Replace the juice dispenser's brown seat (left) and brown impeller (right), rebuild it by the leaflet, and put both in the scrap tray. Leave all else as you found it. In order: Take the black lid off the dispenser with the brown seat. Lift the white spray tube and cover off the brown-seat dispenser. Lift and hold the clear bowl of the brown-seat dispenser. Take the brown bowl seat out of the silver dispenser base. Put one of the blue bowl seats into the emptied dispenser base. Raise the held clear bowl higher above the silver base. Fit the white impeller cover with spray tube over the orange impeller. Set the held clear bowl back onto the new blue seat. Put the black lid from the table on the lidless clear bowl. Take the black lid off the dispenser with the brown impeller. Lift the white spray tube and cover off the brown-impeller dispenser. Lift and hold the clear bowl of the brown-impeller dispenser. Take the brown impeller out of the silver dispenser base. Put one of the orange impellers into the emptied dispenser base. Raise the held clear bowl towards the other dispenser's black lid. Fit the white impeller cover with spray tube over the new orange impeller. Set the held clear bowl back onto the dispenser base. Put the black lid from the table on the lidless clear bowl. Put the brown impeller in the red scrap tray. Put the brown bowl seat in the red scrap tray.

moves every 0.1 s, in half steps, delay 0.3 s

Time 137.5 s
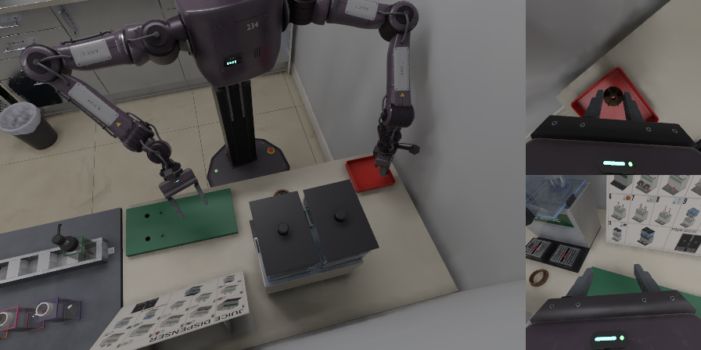C563 R439722333542566437416500445075e351634405 L613751384524596486449500414035e599644457

L498542500
L500534502
L497524504
L500512502
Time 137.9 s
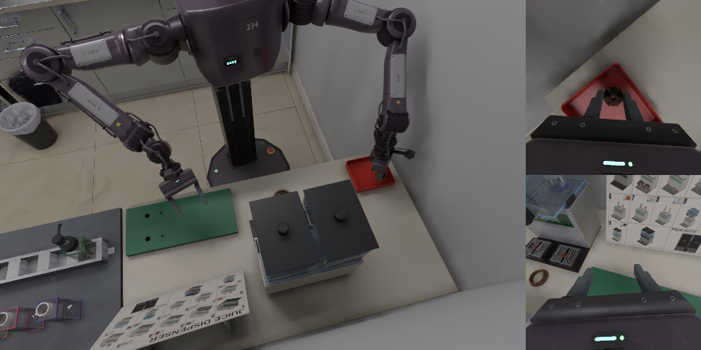C563 R439722333542566437416500445075e351634405 L611762383523596486449499414035e598649454

hold
L500500502
hold
L500500502500502500516
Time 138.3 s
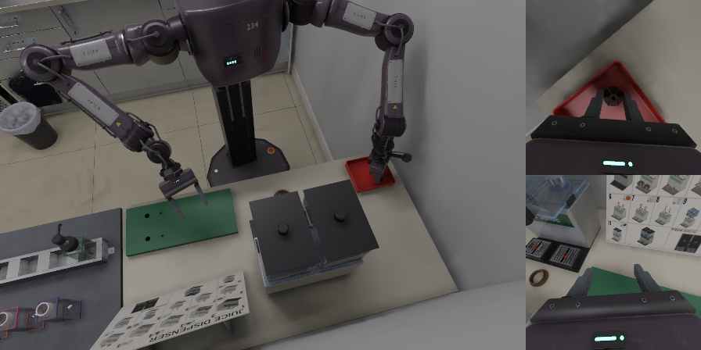C563 R439721333542566437416500445075e351634405 L611764383524596485449499414035e598650452

hold
L500500502500500500500
hold
L498494502
L495472505
